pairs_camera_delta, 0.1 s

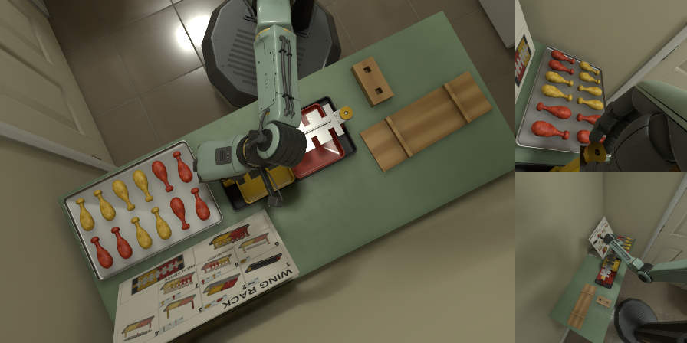R -78 3 1019, 1 12 99, -100 2 1, 21, tips 18 36 148, 31 77 150, 8 75 150, -14 52 67. Base. Camera 2028, -1 -12 -99

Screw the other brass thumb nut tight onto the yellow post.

position x=+0 y=+2 z=+0 rotation rx=+0.5 ry=-0.3 rz=-3.0 grip=-14 thumb thumb_x=+1 thumb_y=+2 thumb_z=+0 index index_x=+0 index_y=-2 index_z=+0 middle middle_x=+0 middle_y=-1 middle_z=+0 ring ring_x=+0 ring_y=+0 ring_z=+0 | base forward=+0 left=+0 turn_left=+0.0
